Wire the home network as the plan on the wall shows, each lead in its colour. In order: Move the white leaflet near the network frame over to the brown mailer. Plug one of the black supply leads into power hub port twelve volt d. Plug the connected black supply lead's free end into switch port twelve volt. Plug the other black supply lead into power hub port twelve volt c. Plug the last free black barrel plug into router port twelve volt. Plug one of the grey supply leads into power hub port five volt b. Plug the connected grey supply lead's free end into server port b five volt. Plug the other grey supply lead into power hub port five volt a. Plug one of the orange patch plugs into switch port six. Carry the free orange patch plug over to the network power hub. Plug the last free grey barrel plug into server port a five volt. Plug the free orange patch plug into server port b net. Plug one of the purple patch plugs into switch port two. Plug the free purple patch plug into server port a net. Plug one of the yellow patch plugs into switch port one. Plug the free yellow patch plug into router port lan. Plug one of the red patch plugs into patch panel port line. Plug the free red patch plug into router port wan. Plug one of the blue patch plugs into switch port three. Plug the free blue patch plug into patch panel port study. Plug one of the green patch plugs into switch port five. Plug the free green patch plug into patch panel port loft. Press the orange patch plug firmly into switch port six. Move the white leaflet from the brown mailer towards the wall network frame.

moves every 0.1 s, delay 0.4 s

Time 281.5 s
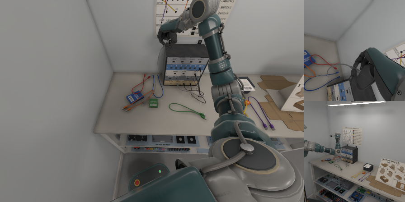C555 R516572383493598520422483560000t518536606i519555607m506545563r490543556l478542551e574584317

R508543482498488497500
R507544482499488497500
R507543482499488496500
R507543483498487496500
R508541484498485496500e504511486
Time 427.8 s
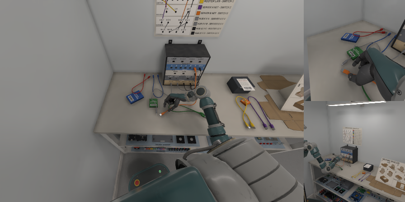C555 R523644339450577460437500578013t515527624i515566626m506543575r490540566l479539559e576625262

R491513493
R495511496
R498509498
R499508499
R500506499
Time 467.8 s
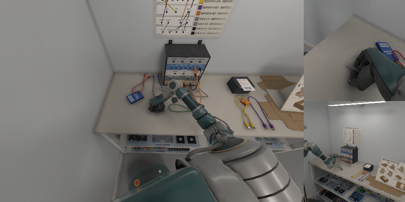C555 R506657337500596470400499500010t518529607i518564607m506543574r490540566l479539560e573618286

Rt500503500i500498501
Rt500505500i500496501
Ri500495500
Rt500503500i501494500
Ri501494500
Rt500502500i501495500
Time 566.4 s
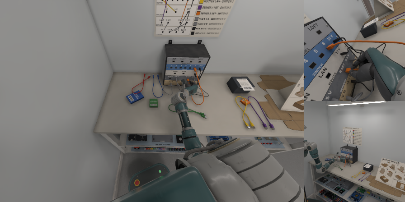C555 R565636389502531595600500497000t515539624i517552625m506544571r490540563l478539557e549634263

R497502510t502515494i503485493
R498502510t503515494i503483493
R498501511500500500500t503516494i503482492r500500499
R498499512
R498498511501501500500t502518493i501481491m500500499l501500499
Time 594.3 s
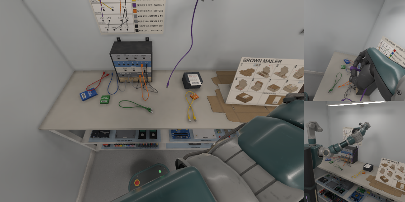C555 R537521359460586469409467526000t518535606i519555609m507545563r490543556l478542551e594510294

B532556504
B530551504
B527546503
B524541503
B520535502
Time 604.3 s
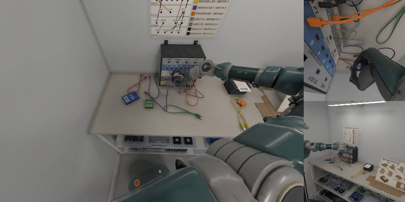C555 R529611377419512557501598480000t517535607i519555609m507545563r490543556l478542551e609547291

R498499501
hold
hold
hold
hold
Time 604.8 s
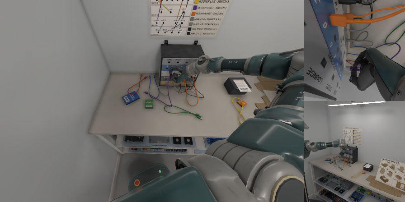C555 R528614386418513556502598480000t517535607i519555609m507545563r490543556l478542551e601541301

hold
hold
hold
hold
hold
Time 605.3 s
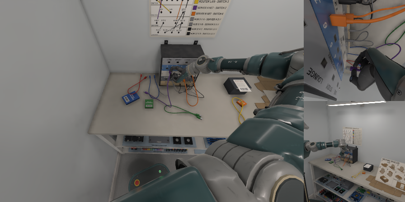C555 R528614386418513556502598480000t517535607i519555609m507545563r490543556l478542551e601541302

hold
hold
hold
R506501502503499500500
R511502505505497499500e500505501
R510502504
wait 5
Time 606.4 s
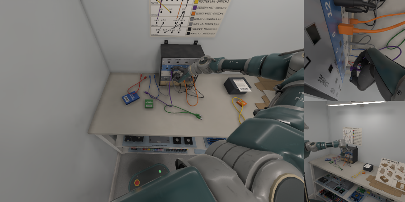C555 R531615388417511554503599484000t516535607i519555609m507545563r490543556l478542551e601542302

R500498499
hold
hold
hold
hold
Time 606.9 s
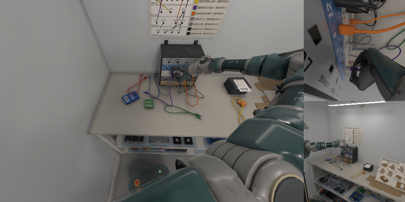C555 R531615388417511554503599484000t516535607i519555609m507545563r490543556l478542551e601542302

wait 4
R499499500501500501500t504518489
R499499502502500502500
R499499502
R500499502e497498503
R499499502e495495505
R499498503499500500500e495496505
R500498502e496497504
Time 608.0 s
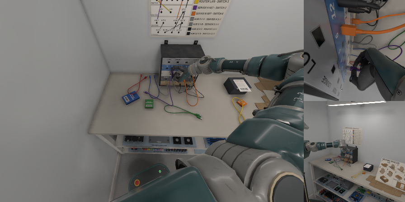C555 R531615389417509554501599485000t517535607i519555609m507545563r490543556l478542551e601543302

R502499501e497498503
hold
hold
hold
hold
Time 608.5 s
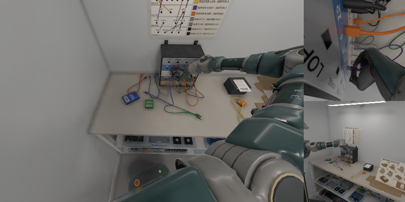C555 R531615391417509554501599484000t517535607i519555609m507545563r490543556l478542551e599541304

hold
hold
hold
hold
hold
hold
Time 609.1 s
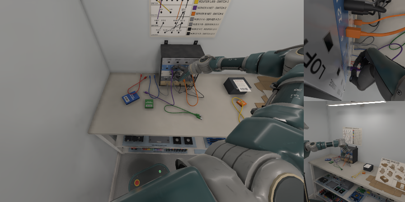C555 R531615391417509554501599484000t517535607i519556609m507545563r490543556l478542551e599541304

R499498501499500501500t504523485i505478482
R500498502498500501500t504524483i505477480
R500498503498501500500e495497505
R500499504499502499500i506476480e495494504
R500498503e496497504
R500498503500501500500e497499503
R498498504500502500500
R497499504499502500500
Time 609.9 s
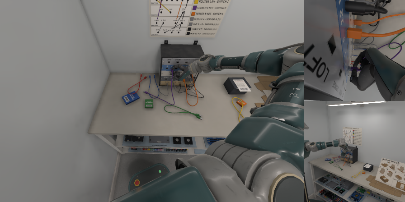C555 R531615392417510555500598482000t516536606i519556609m507545563r490543556l478542551e598540305

R498498503
R499498503
R499499501502499500500
R499499499505497500500t505519488i505481485
R499499498t502507497i502493496
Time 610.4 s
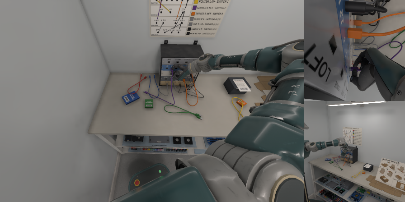C555 R531615393418511557500598481000t515536606i518556609m507545563r490543556l478542551e596538307

Rt500499500i500501500
hold
Rt499497500i499502500
Rt500497500i500502500
Rt500495500i499507499m500499502r500499501l500499501
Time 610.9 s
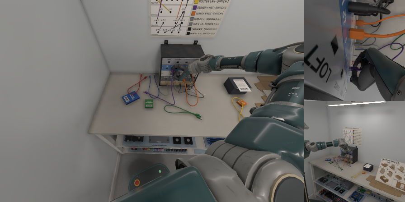C555 R531615392417509555500599485000t516536606i519556609m507545563r490543556l478542551e597539305

Rt501498500i499505499m500499505r500499502l500499504
Rt502500500m500500506r500498506l500499503
Rm500500506r500499504l501499505
R499499497i500499500m500500505r500497504l501499504
R497499491m500499505r500498504l501499504
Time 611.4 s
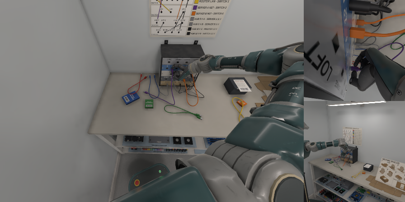C555 R531614392417509555500599485008t515531606i518562608m507545564r490543556l478541552e598539305

R496499486m500500502l500500502
R497498488m500500502
R499498494r500501501l500500501
Rr500501501
Rt500502500i500497499r500501501
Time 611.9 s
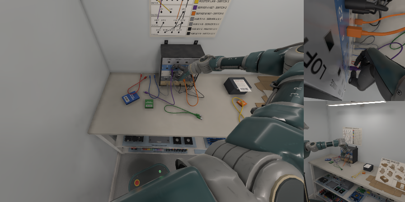C555 R531614390417509555500599485007t517531606i518563608m507544573r491539564l479539559e598539305

Rt501505500i501495500
R499499498i501495500
Rt500503500i500495500
Ri501495500
Rt500501500i501495500
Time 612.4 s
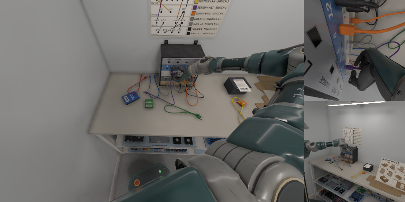C555 R530614389417509555500599485005t517532606i518561608m507544574r491540565l479539560e599539303

Rt501501498i501496497
Rt501510494i502489492m500500497r500500498l500500498
Rt503518488i504483486r500500497l501500497
Rt503521487i505480485m500500497
Rt502516490i504484489m500500497r499500497l501501497
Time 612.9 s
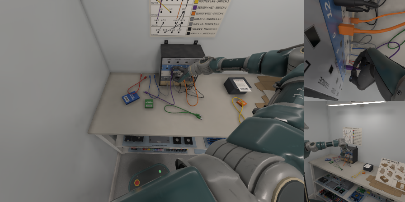C555 R530615389417509555500599485000t517536607i519555609m507544574r491540566l479539560e599539303

R500499501498500500500t502512494i503488493m500500497r499500497
R500498504496500500500m500500497r500500497l500500498
R500498505496500500500t502513493i503487491m500500497r500501497l500500498
R501499506497500500500t503515491i504484489m500500497l500500498
R501499507t503517489i504482487m500500497r500501497l500501498
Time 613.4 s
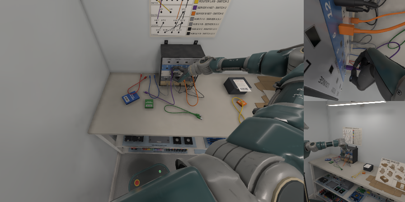C555 R530614389417509555500599485000t517536606i519555608m507544570r490540562l479540556e599539303

R501498508499501500500t504520487i505479485m500500497l500501498
R499498508t505523485i506477482r500501498
R498498508t505525483i506475480m500501498l500501499
R498499509500501500500r499502499l500501499
R499499510499502500500i506475479
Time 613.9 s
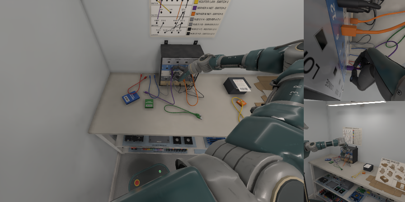C555 R531614390416512553500598479000t516536606i518556609m507544565r490541557l478541553e597538306

R500499511499503500500
R501499510500503500500
R502498511
R502497511500502500500
R500498512
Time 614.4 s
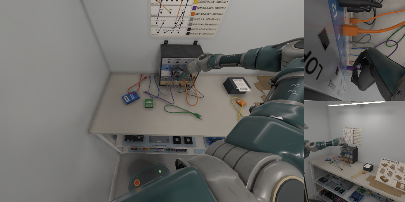C555 R530615392417513554500597477000t514537606i518556609m507545562r490543556l478542551e596537308

R497499508501502499500
R498499506504500500500
R499499504506498500500
R499499501507497501500
R499499499505497500500
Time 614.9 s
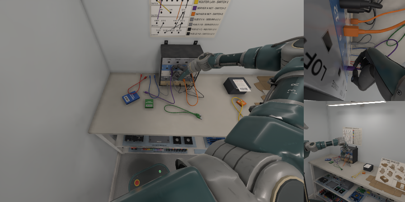C555 R531614393419514556500597476000t513537606i518556610m507545562r490543556l478542551e595537308

R498499499503498500500t506518488i504481485m500499503r500499502l500499501
Rt504506496i501495494m500498507r501497506l501498505
Rt503495500i499506498m499501508r500498506
Rt503493501i499508499m499499508r500499505
R500499499t502492502i499508500m500500505l500500502
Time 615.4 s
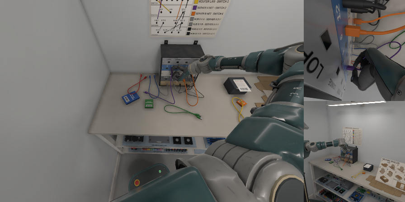C555 R531614391417509555500599484000t514537606i519556609m507545563r490543556l478542551e598539305

Rt501497500i500504500r500500502
Ri500501500m500500501r500500502l500500502
R500499497t500501500r500500502
R505499493i500499500r500500502
R510498488l501500501
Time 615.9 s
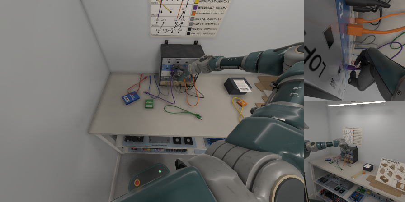C555 R530614391417508555500599485010t518529607i518564607m506543573r490541563l478540557e598539305

R513497483e513499484
R512497482
R507498487l500499501
hold
hold
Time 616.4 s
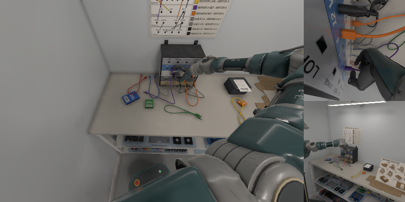C555 R533614388417508555500599485009t518530607i518564607m506543574r490541566l479540559e600539302

hold
R502494491
R504489483e513504482
R505486478e516502476
R504487478e512498480
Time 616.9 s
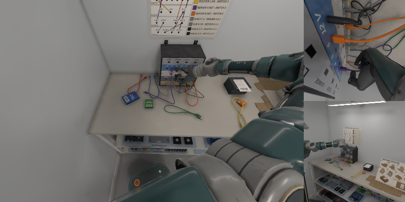C555 R536614385417508554500599485009t518530607i518564607m506543574r490541566l478539560e604539298

R503486477e508487482
R504484474e504476483
R506482471e502468481
R507481468e502468477
R509477462
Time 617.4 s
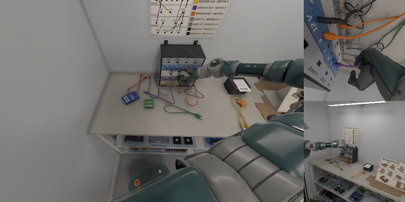C555 R537609377417508554500599485009t518530607i518564607m506543574r490541566l478539560e608539290

R510476459
R507483470
R502493487500500500500
hold
hold
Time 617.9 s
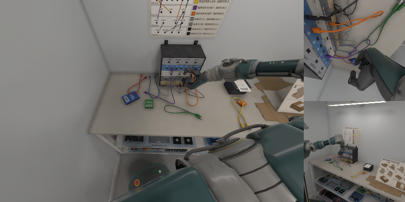C555 R541599360417508555500599485009t518530607i518564607m506543574r490541566l478539560e610523279

hold
hold
Rt500499501i499501503
Rt500493509i498509511
Rt501479517i497525517
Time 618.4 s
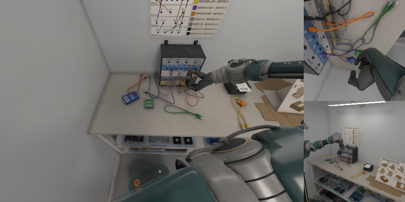C555 R542596356417508555500599485009t518530607i518564607m506543574r490541566l478539560e610518272

Rt499466515i498533512
Rt499469507i500526504
Rt497481499i501515498
Rt498491498
Ri500503499
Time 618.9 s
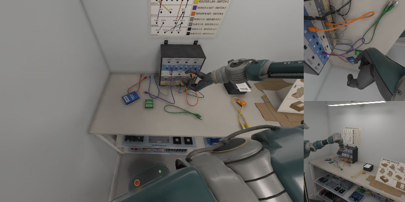C555 R542596356417508555500599485033t518515621i515584624m506543574r490541566l478539560e610518272

hold
R499500499500501500500t500504501i500491502
R499502498499505501500t500510501i500484502
R498505498497509503500t500513501i500484501
R498508497496514505500t500512500i500488500
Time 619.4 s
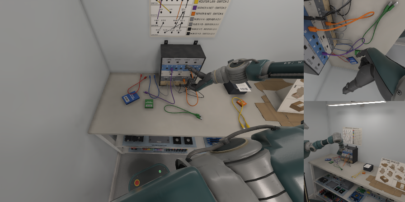C555 R542596356417508555500599485072t515488623i515606623m506543574r490541566l478539560e610518272

R497510497495517506500t500511500i500488500
R497511497495518506500t500512500i500488500
R497511498496518507500t500512500i500488500
R498511498497518508500t500511500i500488500
R498511498497518508500t500509500i500495500
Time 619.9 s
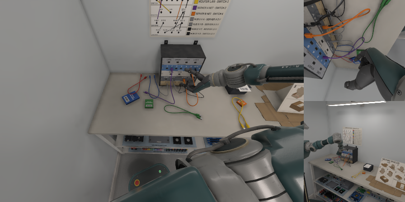C555 R543599356425507566493598481046t516504624i515585625m506543574r490541566l478539560e610518272

R497511498498518508500t500509500i500495500
R497511498498518508500t500502499i500494499
R495512498499518508500t501516496i502479494m500500498r500500498l501501498
R495512498500519508500t500503500i499500500m500500501r500499500l501500500
R493511498501519508500t499501501i499506502m500500501r500500501
